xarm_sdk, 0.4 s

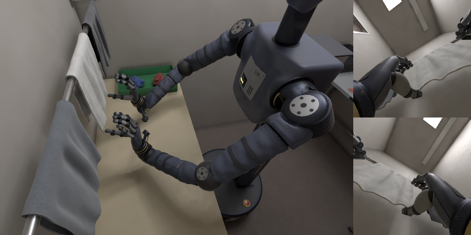R 642 -147 1110, 82 21 53, -53 -3 85, 78, tips 15 0 125, 21 93 125, 4 94 125, -12 94 122, -27 91 108. L 635 49 1105, 84 -11 53, 53 2 -85, 78, tips 15 0 124, 21 -93 125, 4 -93 125, -13 -94 122, -27 -92 108. Base. Camera 462 497 1636, -9 -64 -76, -99 14 0
right.set_servo_cartesian([642.3, -147.3, 1109.9, 58.1, 4.8, 101.1])
right.set_gripper_position(690)
right.move_thumb(15.2, 0.4, 124.5)
right.move_index(20.8, 93.2, 125.4)
right.move_middle(3.6, 93.5, 125.2)
right.move_ring(-12.4, 93.5, 121.9)
right.move_little(-26.9, 91.2, 108.4)
left.set_servo_cartesian([634.6, 48.9, 1104.8, -58.0, 4.6, -94.7])
left.set_gripper_position(691)
left.move_thumb(14.8, 0.0, 124.2)
left.move_index(21.1, -93.1, 125.4)
left.move_middle(3.8, -93.1, 125.0)
left.move_ring(-12.8, -93.8, 121.7)
left.move_little(-26.9, -91.6, 108.3)
base.move(0.0, 0.0, 0.0)

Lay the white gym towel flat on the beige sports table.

right.set_servo_cartesian([672.4, -145.3, 1115.2, 58.2, 4.7, 101.1])
right.set_gripper_position(693)
right.move_thumb(15.3, 0.1, 124.5)
right.move_index(20.8, 93.3, 125.4)
right.move_middle(3.5, 93.6, 125.2)
right.move_ring(-12.4, 93.4, 121.9)
right.move_little(-27.7, 94.7, 106.8)
left.set_servo_cartesian([666.3, 49.6, 1110.2, -58.1, 4.6, -94.7])
left.set_gripper_position(690)
left.move_thumb(14.8, -0.1, 124.2)
left.move_index(21.0, -93.3, 125.4)
left.move_middle(3.8, -93.2, 125.0)
left.move_ring(-12.7, -94.0, 121.7)
left.move_little(-27.7, -95.1, 106.6)
